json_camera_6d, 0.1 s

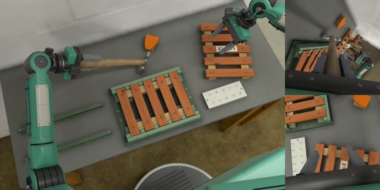R 290 -200 1038, -47 45 76, -32 -89 32, 68. L -171 -119 995, 80 -10 60, 36 -72 -59, 32. Base. Camera 1060, 0 -34 -94
{"right": {"position": [0.290, -0.200, 1.038], "rotation": [-0.819, 0.095, -0.566, -0.325, -0.890, 0.320], "gripper": 0.068}, "left": {"position": [-0.171, -0.119, 0.995], "rotation": [-0.489, -0.687, 0.537, 0.358, -0.720, -0.595], "gripper": 0.032}, "base": [0.000, 0.000, 0.000]}

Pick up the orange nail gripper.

{"right": {"position": [0.290, -0.199, 1.038], "rotation": [-0.819, 0.095, -0.566, -0.325, -0.890, 0.320], "gripper": 0.068}, "left": {"position": [-0.166, -0.113, 0.990], "rotation": [-0.427, -0.792, 0.436, 0.428, -0.601, -0.675], "gripper": 0.000}, "base": [0.000, 0.000, 0.000]}
